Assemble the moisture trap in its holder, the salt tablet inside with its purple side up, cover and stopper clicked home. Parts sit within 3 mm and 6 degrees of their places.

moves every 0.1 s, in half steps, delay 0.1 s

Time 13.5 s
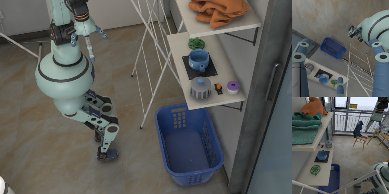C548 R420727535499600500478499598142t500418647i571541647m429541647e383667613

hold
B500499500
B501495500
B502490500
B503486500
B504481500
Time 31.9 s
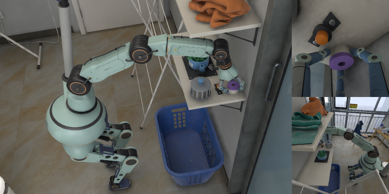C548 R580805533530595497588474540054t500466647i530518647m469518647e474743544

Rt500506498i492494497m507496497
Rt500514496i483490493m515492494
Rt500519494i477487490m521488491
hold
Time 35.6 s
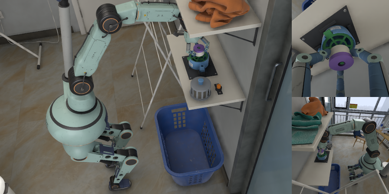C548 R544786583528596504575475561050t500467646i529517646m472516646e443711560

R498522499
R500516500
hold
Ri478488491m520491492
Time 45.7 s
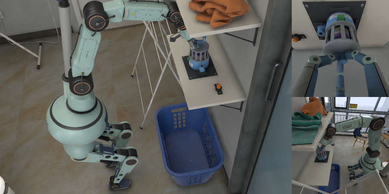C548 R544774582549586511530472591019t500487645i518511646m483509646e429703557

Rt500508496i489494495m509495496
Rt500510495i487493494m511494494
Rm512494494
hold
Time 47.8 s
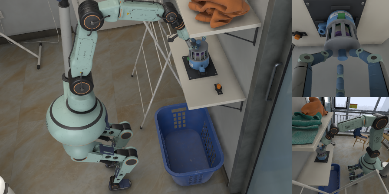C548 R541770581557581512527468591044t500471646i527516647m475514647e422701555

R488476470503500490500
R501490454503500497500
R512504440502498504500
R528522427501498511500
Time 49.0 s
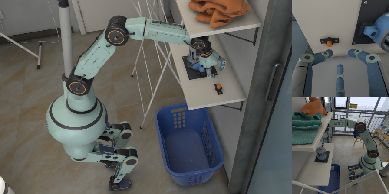C548 R560787540528595515533476591042t500471647i525515646m475514647e457721544

R523522472500498510500
R510510485499500504500
hold
hold
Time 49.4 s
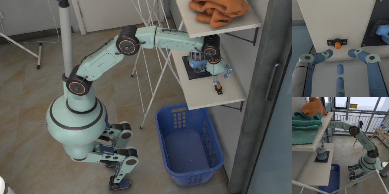C548 R563790536522596515534478591042t500471647i525515646m475514647e463727542

hold
R503514500501500506500t500505500i496498500m504498500
R504528498500500513500
R506536499500500516500t500505500i496498500m504498500
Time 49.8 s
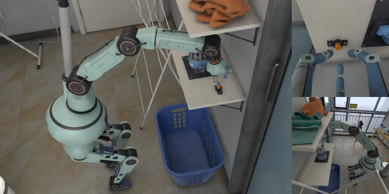C548 R563793536518597515535479591036t500475647i523514646m477513647e466730541

R503538500499500514500t500505500i496498500m504498500
R502538501499500514500t500505500i496498500m504498500
R502534501499500514500t500505500i496497500m504498500
R501526498500500510500t500505500i496497500m504498500
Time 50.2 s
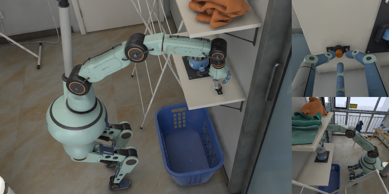C548 R563800536509599514537483591027t500480647i519512646m481511647e471737540

R501516498t500505500i496497500m504498500
R500508500t500505500i496498500m504498500
Rt500505500i496498500m504497500
Rt500500499i496498500m504497500
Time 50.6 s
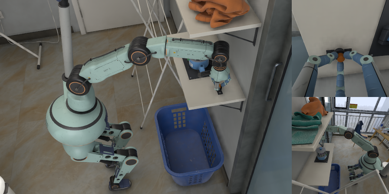C548 R563803535506599514537485591017t500485647i515509647m485509647e474742540

Rt500502499i499499499m502499499
Rt500507497i493496496m508496496
Rt500509496i492495495m508496495
Rt500509496i491495495m509495495
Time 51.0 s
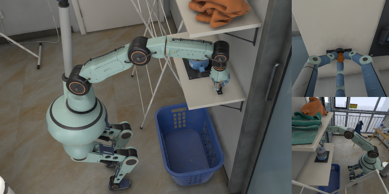C548 R563803535506599514537485591015t500485647i514508646m487507646e474742540

Rt500510496i490495495m509495495
R500500503i489494495m510495495
R500496503t500511495i488493494m511494494
R500490503t500512494i488493493m512493493
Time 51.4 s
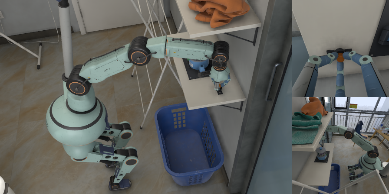C548 R563803536506599514537485592014t500486647i513508646m487507646e474742540

R502482501t500512494i486492492m513493493
R499474502t500513493i485491491m514492492
R495472506501496498500t500514493i484491491m515491491
R490474512500494497500i484490490m516490490
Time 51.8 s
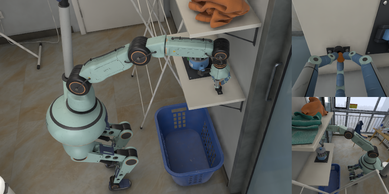C548 R563798536506599514536484592013t500487646i513508646m487507646e473741540

R482478526498488496500t500515492i483489489m517490489
R475480541497482495500t500516492i482488488m518489489
R468478556494474498500t500516491i481488487m519489488
R466474565493468502500t500517490i480487486m520488487
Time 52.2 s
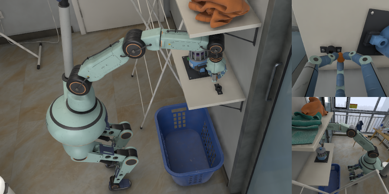C548 R558793544507599513524486596013t500487646i513508646m487507646e467731545

R465474569495464503500
R465478569495464503500t500519489i478486485m521487485
R467488563495468503500i477486484m522487485
R471496559495472503500t500520489m523486484
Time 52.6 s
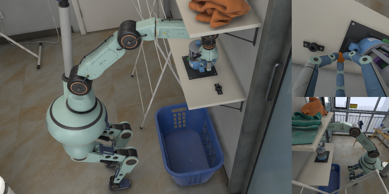C548 R551789557503599510501490599012t500487646i513508646m488507646e463727550

R479504545497478503500i476485483
R485506532499484504500
R493504515
R497502503500498500500
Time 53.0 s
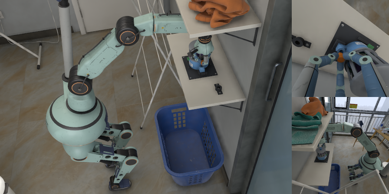C548 R547790566499600508486492599012t500487646i513508646m488507646e461725555

hold
R500500500
hold
R500504500500500503500
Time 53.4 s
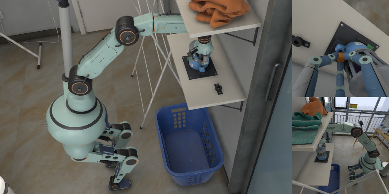C548 R547790566499600508486492599012t500487646i513508646m488507646e461724555

R497508500502500504500
R497512500
R500512500
R500512500
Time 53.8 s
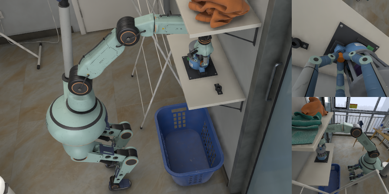C548 R546792566497600509486491599012t500487646i513508646m488507646e461725555

R500512500
hold
R500502500
hold
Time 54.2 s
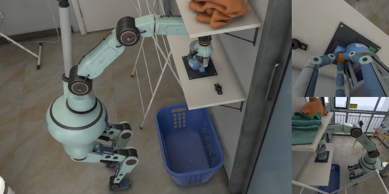C548 R546794566497600509486491599012t500487646i513508646m488507646e461725555

hold
R500504500t500530478i465478468m535480469
R500508500t500533475i463477463m537479464
R500514500i462477462m538479464
R500518500t500533475i462476461m538478463
R500522500499500502500t500533475i461476460m538477462
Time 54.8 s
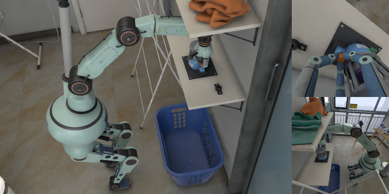C548 R546795566498600509486491599011t500488645i513508645m488507645e461725555

R500528500
R500532500t500534474i460476459m540477459
R499532502t500534473i460476458m540477458
R499534502t500535472i459475457m541476457
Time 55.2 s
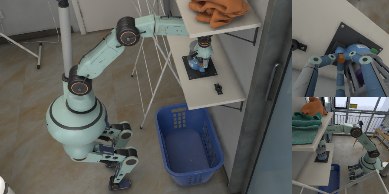C548 R547795566498600509486491599011t500489645i512508645m488507645e462725555

R499532502i459475456m541476456
R499526502t500535471i459474455m541475455
R499520502t500536470i458474453m542475453
R499512502
R499506502t500537469i457474451m543475451
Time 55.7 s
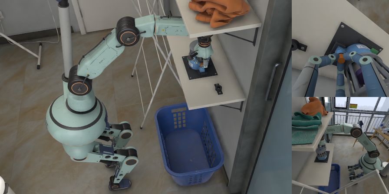C548 R547795566498600509486491599011t500489644i512508645m488507645e462725555

R499500502
R499498502t500538467i457474448m543475448
R499494502
R499492502
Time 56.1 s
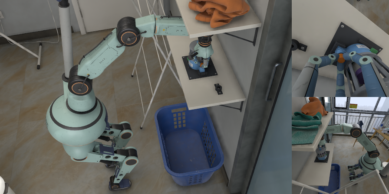C548 R547795566497600508486491599011t500489645i512508645m488507645e462726555

hold
R498496499
hold
hold
R500502500
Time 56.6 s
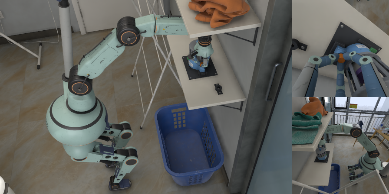C548 R546794566497600508486491599011t500489644i512509645m488507645e461725555

R500506500
hold
hold
hold
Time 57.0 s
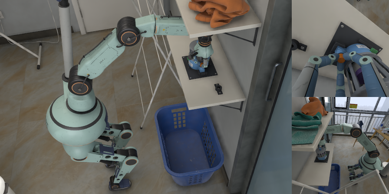C548 R547795566497600508486491599011t500489645i512508645m488507645e462726555

Rt500522486i472483479m527484479
R498498499t500501500i499500500m501500500
R498496499t500498500i501501500m499501500
R500496497t500496500i503502500m497502500
R501490496t500489500i509504500m492505500
R501484493t500475501i522511500m479512500
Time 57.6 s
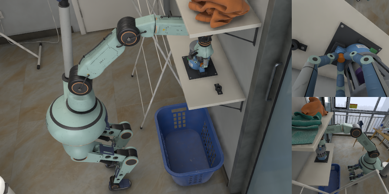C548 R546794566497600508486491599018t500485645i515510646m485509646e462726555

R499476489t500471501i525513500m474515500
R495470483i518510500m481511500
R486468479i509505500m490505500
R476474478m497501500
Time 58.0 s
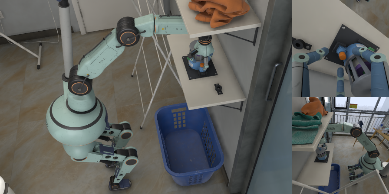C548 R546790564497600508486491599070t500457646i537522646m463522646e461725554

R456482478t500499500
R439490477502500501500
R422494479t500499500
R413496481
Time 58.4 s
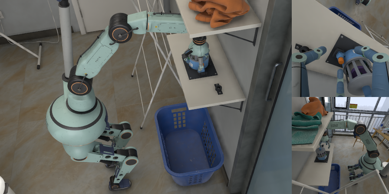C548 R537785559497600509486491599076t500454646i540523646m460523646e452717552

R407494482
R407494482
R416494484
R429494486
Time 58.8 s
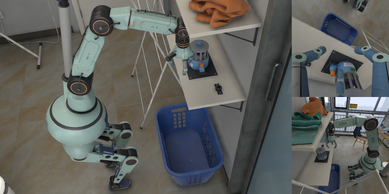C548 R515784554497600509486490599077t500453646i540523646m460523646e430703552

R446496490499500502500
R464498494
R481500498
hold
